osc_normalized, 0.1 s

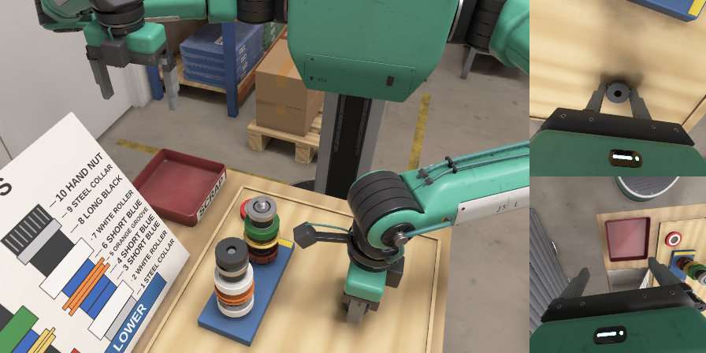R 471 -336 217, 0 0 -100, 0 100 0, 110. L 633 71 25, -1 0 -100, -100 5 1, 46. Camera 1002 25 613, -70 -19 -69, -26 96 0

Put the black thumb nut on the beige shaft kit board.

[0.000, 0.000, 0.000, 0.000, 0.000, 0.000, -1.00, 0.000, -0.002, -0.008, 0.000, 0.000, 0.000, -0.08]
